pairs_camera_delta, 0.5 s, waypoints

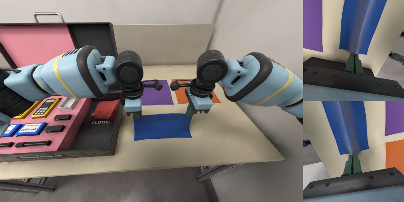R 158 54 422, -1 70 71, -5 -71 70, 2. L -59 60 413, 0 70 71, 7 71 -70, 2. Base. Head 0 45. Camera 421, 0 -71 -71

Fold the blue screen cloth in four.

R: position x=-2 y=-50 z=-1 grip=-2 | L: position x=-2 y=-48 z=-4 rotation rx=+0.0 ry=-0.1 rz=+0.0 grip=-2 | base forward=+0 left=+0 turn_left=+0.0
